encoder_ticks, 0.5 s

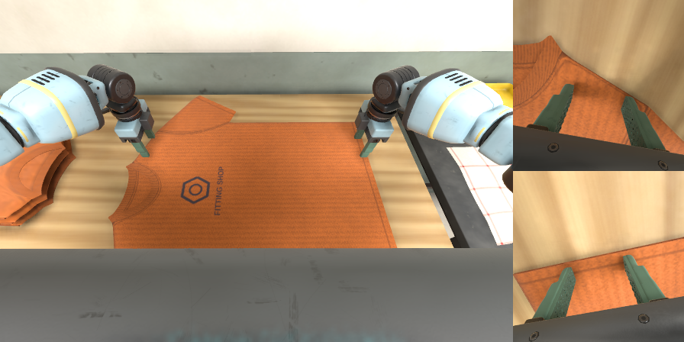R joints 88 34 -84 60 78 -77 -65, 594 -313 19, -1 0 -100, -100 -1 1, 60. L joints 89 36 -85 62 79 -76 -63, 591 320 25, 0 1 -100, 100 0 0, 60. Torso joints 467. Base. Head 0 57. Camera 143 0 572, 54 0 -84, 0 -100 0
3045,2439,1096,2727,2932,1173,1312,60,3056,2461,1080,2755,2941,1179,1329,60,467,0,0,2048,2047,2699

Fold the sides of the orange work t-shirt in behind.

3040,2435,1096,2718,2930,1179,1308,60,3051,2457,1080,2747,2939,1185,1325,60,467,0,0,2048,2047,2699
